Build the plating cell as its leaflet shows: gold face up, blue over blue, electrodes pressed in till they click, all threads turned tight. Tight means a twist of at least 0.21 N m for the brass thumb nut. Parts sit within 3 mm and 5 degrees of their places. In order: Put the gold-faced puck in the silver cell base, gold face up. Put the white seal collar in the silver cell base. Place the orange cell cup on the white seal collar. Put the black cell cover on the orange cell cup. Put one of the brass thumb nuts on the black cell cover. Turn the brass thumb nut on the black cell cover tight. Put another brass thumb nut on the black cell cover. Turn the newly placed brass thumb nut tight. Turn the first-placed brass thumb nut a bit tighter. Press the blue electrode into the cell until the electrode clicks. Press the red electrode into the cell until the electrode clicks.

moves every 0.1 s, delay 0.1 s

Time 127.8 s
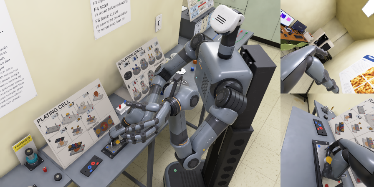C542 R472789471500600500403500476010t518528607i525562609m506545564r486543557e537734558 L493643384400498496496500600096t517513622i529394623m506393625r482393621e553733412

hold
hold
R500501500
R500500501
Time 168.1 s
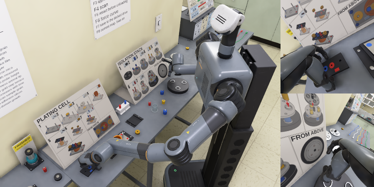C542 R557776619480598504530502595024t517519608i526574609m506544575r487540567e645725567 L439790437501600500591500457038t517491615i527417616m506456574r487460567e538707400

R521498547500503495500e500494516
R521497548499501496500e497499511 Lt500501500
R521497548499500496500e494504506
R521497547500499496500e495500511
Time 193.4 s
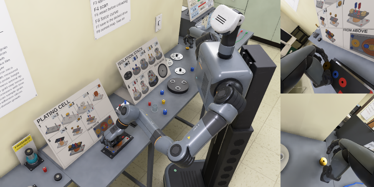C542 R603783718501600500467500594024t517519608i526574609m506544575r487540567e620710610 L464778462500600499593500536011t517473608i525436609m506456567r487460559e545716399

L498500500501545500500e507475473
L498500501501545500500
L498500501501545499500m500499499r500499499
L499500502501542499500
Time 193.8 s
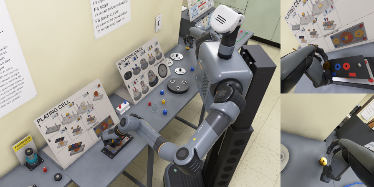C542 R603783718501600500467500594024t517519608i526574609m506544575r487540567e620710610 L464778463500600499595499468010t517473607i525436609m506456564r487459558e546705390

L499500502501538500500
L499500501501534500500
L499500501500531500500
L499500501499529500500
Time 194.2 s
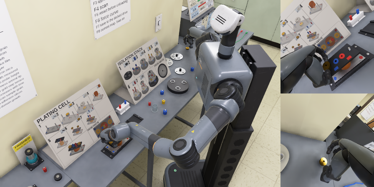C542 R603783718501600501467500594024t517519608i526574609m506544575r487540567e620710610 L463778463500600500563500422011t517473607i525436609m506455564r487458557e539691392

L499500501499531500500e491510513
L499500502500537499500
L500500502500541499500
L501500502500544499500
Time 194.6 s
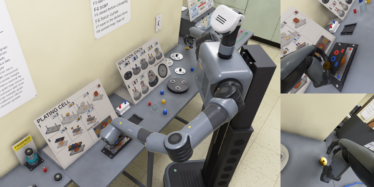C542 R603783718501600501467500594024t517519608i526574609m506544575r487540567e620711610 L463777464500600500508500400011t517473607i525436609m506455564r487458557e534697399

L501500502500545499500
L501500502499546499500
L502500502499543499500
L502500501499534499500
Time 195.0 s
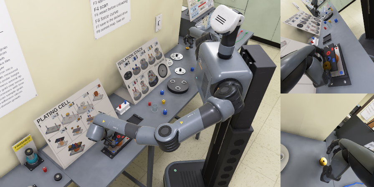C542 R603783718501600501467500594024t517519608i526574609m506544575r487540567e620711610 L464777464499600501451501413011t517473607i525436609m506455564r487458557e525700419

L502500501499524499500
L502500501498512499500
L501500500498504499500
L501500500499501499500
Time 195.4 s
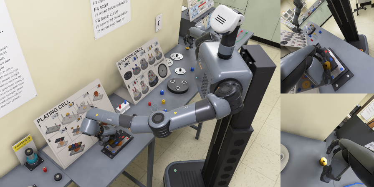C542 R603783718501600500467500594024t517519608i526574609m506544575r487540567e620711610 L464777465500600501428501431011t518473607i525436609m506455564r487458557e523700429

hold
Lt501494498i500508497r500499500
Lt500498499i500502499r500499500
Lt500501500i500499500r500501500
L501500501500499500500t500502500i500499500r500501500
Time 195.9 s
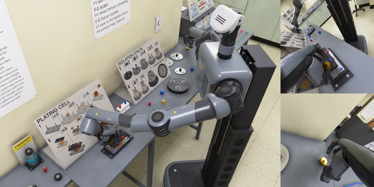C542 R603783718501600500467500594024t517519608i526574609m506544575r487540567e620710610 L464777465501600500428501431012t517474608i526435609m506455564r486457557e523700430

L501500501500496500500t500502500i500499500e500497494
L501499500500489500500t500503500i500498500
L500498499500479500500t500506501i501493500m500501503r500500502
L499497498500467500500t500507500m500500506r500501505
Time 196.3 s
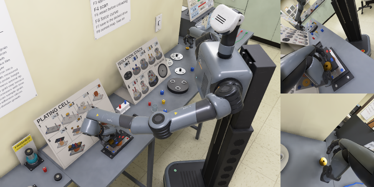C542 R603783718501600500467500594024t517519608i526574609m506544575r487540567e620710610 L464777465501600500441501419018t517478608i526432609m506455564r487458557e524699422

L498495497500458500500t500505499m500500506r500501505e520496447
L499496497501455500500t500500499m500500506r500501506e522492449
L500498497501455500500m500501505r500501505
L499499498500456501500t500497500m500501504
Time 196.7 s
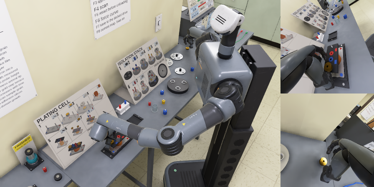C542 R603783718501600500467500594024t517519608i526574609m506544575r487540567e620710610 L463776464501600500502500400024t517482608i526428609m506456572r487460564e533697401

L499500498500458501500r500500502
L500499499501463501500t500499500
L501499499501468501500
L500500499501469501500
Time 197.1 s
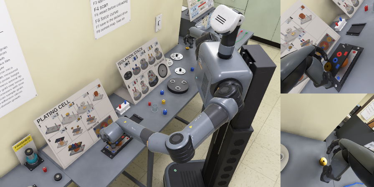C542 R603783718501600500467500594024t517519608i526574609m506544575r487540567e620710610 L463776463501600499556499417022t517480608i526428609m506457574r487460566e539691392

L500500499501468501500
L501500499500466500500
L500500499500463501500
L500500499500459502500
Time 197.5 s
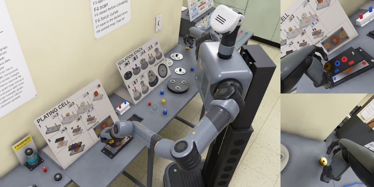C542 R603783718501600500467500594024t517519608i526574609m506544575r487540567e620710610 L464776463502600500590499456022t517480608i526428609m506457574r487460566e545701389

L500500498500455501500
L500500498499454501500
L501500499499454501500e492523525
L501500499499454500500
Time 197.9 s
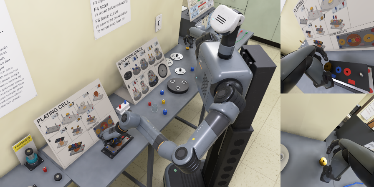C542 R603783718501600500467500594024t517519608i526574609m506544575r487540567e620710610 L464776462500600501597499523022t517480608i526428609m506457574r487460566e545713397

L501499499499454500500
L502500500499454500500
L501501501498454499500e487515543
L501503501498455499500
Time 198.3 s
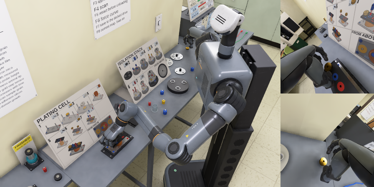C542 R603783718501600501467500594024t517519608i526574609m506544575r487540567e620710610 L465776462500600501560499580022t517480608i526428609m506457574r487460566e540722413

L501504501499459499500
L502504501499468499500
L502503500499479499500
L501501499499490500500
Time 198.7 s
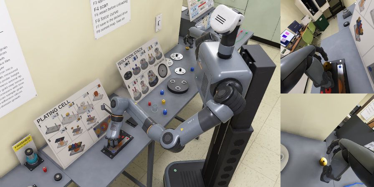C542 R603783718501600500467500594024t517519608i526574609m506544575r487540567e620710610 L465777463500600500516500599022t517480608i526428609m506457574r487460566e537725428

hold
hold
hold
Lt500495500i500505500
L500501500500501500500
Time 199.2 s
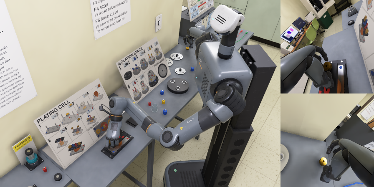C542 R603783718501600500467500594024t517519608i526574609m506544575r487540567e620710610 L466777463500600500513500599021t517480608i526428609m506457574r487460566e537725429

Li500505500
Lt500498500i500505500
L500500499500501500500t500503500i500505500e498497497
Li500503500
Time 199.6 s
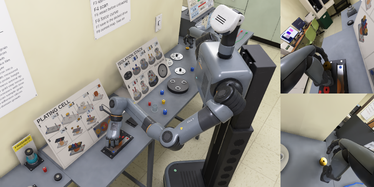C542 R603783718501600500467500594024t517519608i526574609m506544575r487540567e620710610 L466778463500600500514500599014t517476608i526434609m506457574r487460566e537725428

Lt500497499i500503498
L500500501500502500500t501492498i500507496m500500497r500500497
L500500501500509500500
L500499500500518500500t500493498i499508497m500500497r500500497
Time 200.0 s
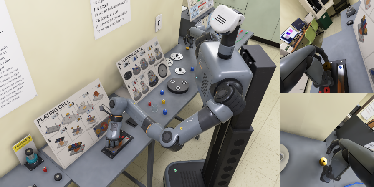C542 R603783718501600500467500594024t517519608i526574609m506544575r487540567e620710610 L465778463500600500518500598012t517475607i526436609m506457573r487460565e537724426

L500499499500530500500t500492498i499509497m500500497r500500497
L499499499500540500500m500500497r500500497e508491460
L499500499500545500500t501492497i499510495m500500497r500500497
L498500499501546500500t502491497i499511495m500500497r500500497
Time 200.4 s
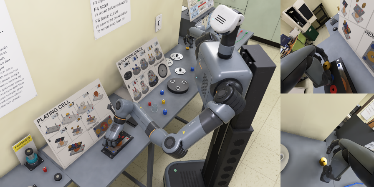C542 R603783718501600500467500594024t517519608i526574609m506544575r487540567e620710610 L465778462500600499563500578011t517474608i525436609m506457569r487460561e541721411

L498500499501545500500t502490496i499512494m500500497e512480460
L498500500500545500500m500500497r500499498
L498500500500545500500
L498499500501546500500
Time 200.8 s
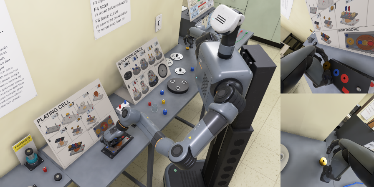C542 R603783718501600500467500594024t517519608i526574609m506544575r487540567e620710610 L464778462500600499598500520011t517473607i525436609m506456565r487459558e545712396

L498500501501546499500m500499498r500499499e502471479
L499500501501545499500
L499500501501541500500
L499500501501536500500
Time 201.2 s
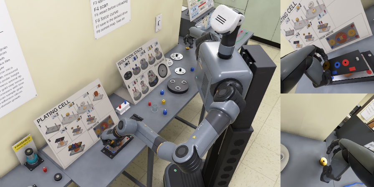C542 R603783718501600500467500594024t517519608i526574609m506544575r487540567e620710610 L464778463501600499588499453011t516473607i525436609m506456563r487458557e544700390

L499500501501533499500
L499500500500530499500
L499500500500528500500
L499500501500529500500e493509511
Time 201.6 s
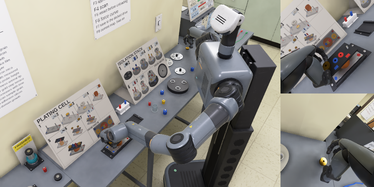C542 R603783718501600500467500594024t517519608i526574609m506544575r487540567e620710610 L463778463501600500556500417011t517473607i525436609m506455563r487458557e537689393

L499500501499534500500
L500500501500539499500
L500500502500543499500
L501500502500545499500
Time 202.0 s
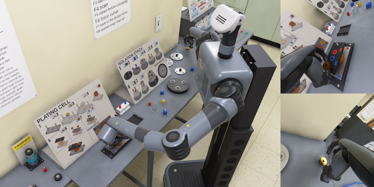C542 R603783718501600501467500594024t517519608i526574609m506544575r487540567e620710610 L463778464500600500505500400011t517473607i525436609m506455563r487458557e532697403

L501500502500546499500
L502500502499545499500
L502500501499537499500
L502500501499527499500
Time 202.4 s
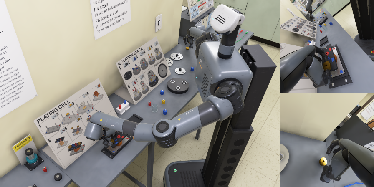C542 R603783718501600501467500594024t517519608i526574609m506544575r487540567e620710610 L464778465500600501442501419011t517473608i525436609m506455563r487458557e524700423

L502499500499515499500
hold
L501500500
Lt502493497i499509496r500499499
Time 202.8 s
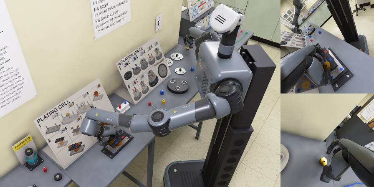C542 R603783718501600500467500594024t517519608i526574609m506544575r487540567e620710610 L464778465501600501428501431011t517473608i525436609m506455563r487458557e523700430

Lt502497498i500506498m500499500
Li499505498
Lt500499499i500502499m500500501
Lt499500500i500501500m500501500r500501501
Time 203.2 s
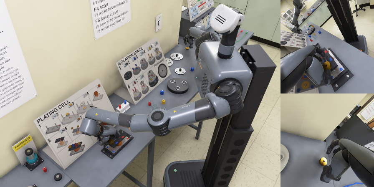C542 R603783718501600500467500594024t517519608i526574609m506544575r487540567e620710610 L464778465501600501428501431012t517474608i526435609m506455564r486457556e523699430

Lt499501500i500500499
L501499501500498500500t500502500i500499500
L500499500500491500500t500503500i500498500
L500498500500482500500t500505500i501494500m500500501r500500501e505498471
L499497498500470500500t500507501i501493500m500500506r500501505
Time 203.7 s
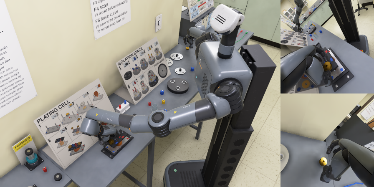C542 R603783718501600500467500594024t517519608i526574609m506544575r487540567e620710610 L464777465501600501435501424016t517477608i526434609m506456563r487458557e524699423

L499496497500460500500t500505499m500502507r500502506
L499497497500456500500t500500499m500501507r500502506e522492448
L499497497500455500500m500500506r500500505
L499499498500456501500
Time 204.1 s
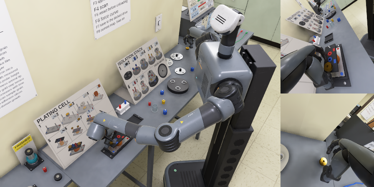C542 R603783718501600500467500594024t517519608i526574609m506544575r487540567e620710610 L463776464501600499489499401023t517482608i526427609m506457571r487460564e532696402

L500500499501459501500m500499503r500500502e517483470
L500500498501463501500
L500499498501468501500
L501500499501471501500e510497488
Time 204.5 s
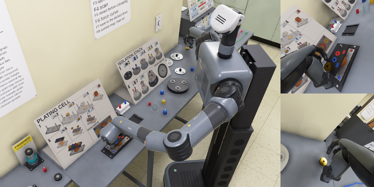C542 R603783718501600500467500594024t517519608i526574609m506544575r487540567e620710610 L463776463501600499547499412022t517480608i526427609m506456575r487460566e537689393

L501500499501471500500
L501501499500468500500
L501500499500465501500
L501500499500461501500
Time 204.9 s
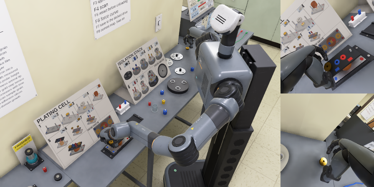C542 R603783718501600500467500594024t517519608i526574609m506544575r487540567e620710610 L464776463502600500582498442022t517480608i526427609m506456575r487460566e544697389

L500500499500457501500
L500500499500455501500e500527514
L500500499499454501500
L501500499499454500500
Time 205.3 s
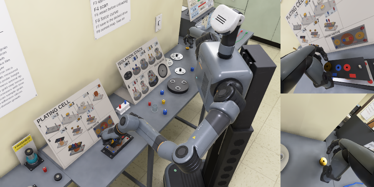C542 R603783718501600500467500594024t517519608i526574609m506544575r487540567e620710610 L464776462501600501600499504022t517480608i526427609m506456575r487460566e544710395

L502501499499454500500
L502500500499454500500e486519537
L502501500499455499500
L502502501499455499500
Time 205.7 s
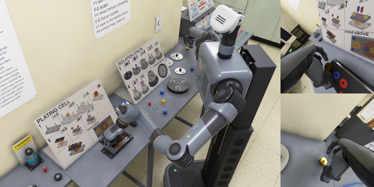C542 R603783718501600501467500594024t517519608i526574609m506544575r487540567e620710610 L465776462500600501574499567022t517480608i526427609m506456575r487460566e540719409

L502504501499455499500e489513546
L502505501499462499500e490507540
L502504501499472499500
L501502501499484499500
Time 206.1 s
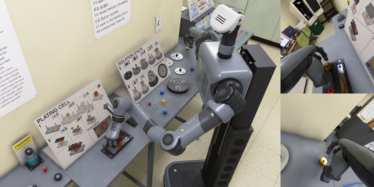C542 R603783718501600500467500594024t517519608i526574609m506544575r487540567e620710610 L465777463500600501523499597022t517480608i526427609m506456575r487460566e536723426

L501501500499494499500
hold
hold
L500500500500501500500t501499500i500502500
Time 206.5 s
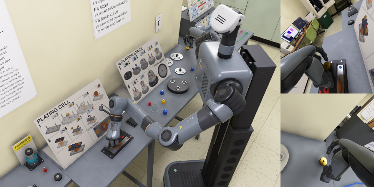C542 R603783718501600500467500594024t517519608i526574609m506544575r487540567e620710610 L466778463501600500513500599022t517480608i526427609m506456575r487460566e536723428

L500499500t500495500i499505500
Li499505500
L500500499500501500500t500496500i500505500
Li499506500
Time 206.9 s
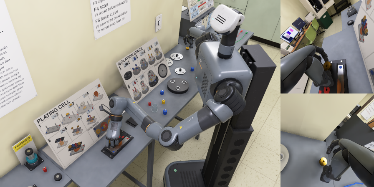C542 R603783718501600500467500594024t517519608i526574609m506544575r487540567e620710610 L466777463500600500515500599015t517476608i526433609m506456575r487460566e536723427

Lt501500500i499506499
Lt500502500i500501499
L500500500500502500500t501497499i500504498m500500499r500500499
L500500500500509500500t501492497i500507496m500500497r500500497
L500500500500518500500
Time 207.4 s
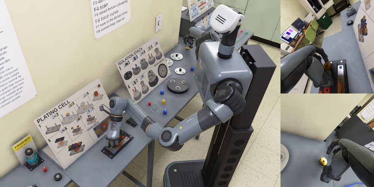C542 R603783718501600500467500594024t517519608i526574609m506544575r487540567e620710610 L465778463500600500518500598014t518476607i526436609m506456574r487460566e536723425

L499500499500530500500t500498499i500504498m500500497r500500497
L499499498500541500500m500500497r500500497e507489459
L499499498500545500500t500498499m500500497r500500497
R500499500 L498500499501545500500t500496499i500506498m500500497r500500497
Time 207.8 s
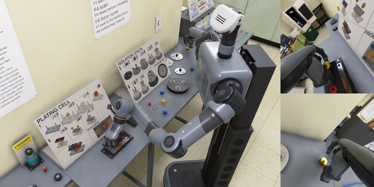C542 R603783718501600500467500594024t517519608i526574609m506544575r487540567e620710610 L465778462500600499563500578012t518474607i526435609m506456570r487460562e539719410

L498500499501545500500t500495498i500507497m500500497r500500497e512480461
L498500499501545500500t500494498i499508497m500500497
L498500500501546500500t500493497i499509496m500500497r500499498
L498499500501546500500t500492497i499510495m500500497e508476475
